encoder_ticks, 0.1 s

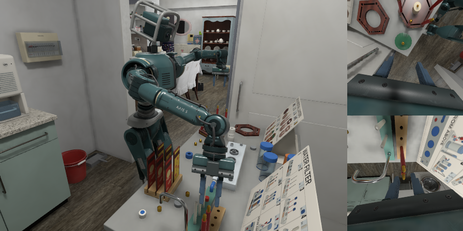R joints 100 58 -120 49 84 -70 76, 524 -647 1010, 6 -40 -91, 99 14 0, 30. L joints 130 77 -119 120 -77 95 -38, 359 341 1113, 0 0 -100, -98 -18 0, 60. Torso joints 464. Base. Camera 592 -1092 1436, -35 86 -37, 93 38 1
3182,2708,684,2610,3007,1250,2918,30,3533,2918,697,3416,1174,3127,1617,60,464,0,0,2048

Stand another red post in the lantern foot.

3163,2703,687,2603,3010,1263,2922,30,3533,2918,697,3415,1174,3127,1617,60,464,0,0,2048
